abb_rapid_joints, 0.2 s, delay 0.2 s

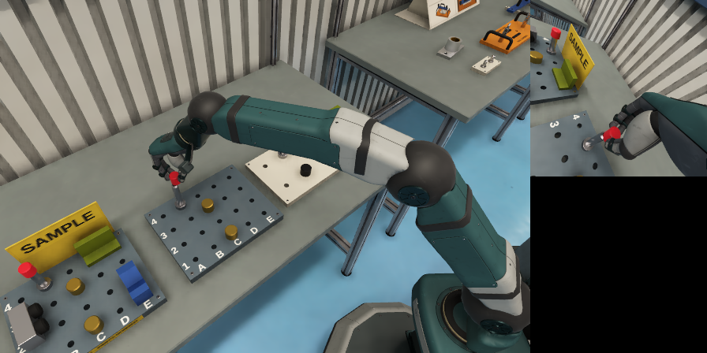R joints 26 36 61 46 0, 696 -287 136, 0 0 -100, 90 -43 0, 15, tips 15 29 124, 24 59 126, 6 59 125. Torso joints 474. Base. Camera 504 227 733, -2 -65 -76, -100 3 1
MoveAbsJ [25.5,35.6,61.4,46.1,0.0], vmax, fine, tool0;
g_MoveTo 15.4;
Set_thumb [14.6,29.0,124.1];
Set_index [23.7,59.5,125.5];
Set_middle [6.1,59.3,124.7];
Set_torso [473.6];
Set_base [0.0,0.0,0.0];

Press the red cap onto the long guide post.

MoveAbsJ [25.3,35.9,61.6,45.4,0.2], vmax, fine, tool0;
g_MoveTo 0.5;
Set_thumb [18.2,47.1,118.3];
Set_index [21.3,47.4,120.8];
Set_middle [5.8,53.2,122.3];
